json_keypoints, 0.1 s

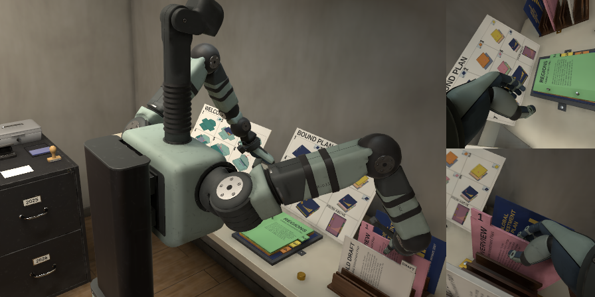R 550 -321 132, 12 51 -85, 99 -4 12, 18, tips 13 24 104, 18 54 105, 3 55 105, -10 56 102. L 494 151 166, -11 -4 -99, -80 59 7, 35, tips 13 -16 104, 18 -63 105, 3 -64 105, -10 -64 102. Base. Camera -439 -806 843, 57 72 -39, 79 -61 3
{"right": {"points": [535.8, -381.5, 234.3, 531.0, -320.1, 129.6, 569.2, -321.6, 134.0], "thumb": [12.7, 23.5, 104.2], "index": [18.2, 54.4, 105.5], "middle": [3.1, 54.8, 105.2], "ring": [-10.2, 55.6, 101.9]}, "left": {"points": [507.3, 155.7, 285.6, 472.2, 167.6, 168.2, 516.4, 135.2, 164.6], "thumb": [12.8, -15.6, 104.3], "index": [17.6, -62.7, 105.4], "middle": [3.5, -63.5, 105.1], "ring": [-10.4, -64.0, 102.2]}, "base": [0.0, 0.0, 0.000]}

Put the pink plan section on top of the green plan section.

{"right": {"points": [535.3, -381.2, 234.3, 531.2, -319.8, 129.6, 568.0, -321.2, 133.9], "thumb": [12.7, 25.1, 104.2], "index": [17.7, 52.5, 105.5], "middle": [3.1, 53.2, 105.1], "ring": [-10.2, 54.0, 101.9]}, "left": {"points": [507.4, 155.6, 285.5, 472.2, 167.7, 168.1, 516.8, 134.9, 164.4], "thumb": [12.8, -15.7, 104.3], "index": [17.6, -62.9, 105.5], "middle": [3.5, -64.4, 105.3], "ring": [-10.4, -63.8, 102.2]}}
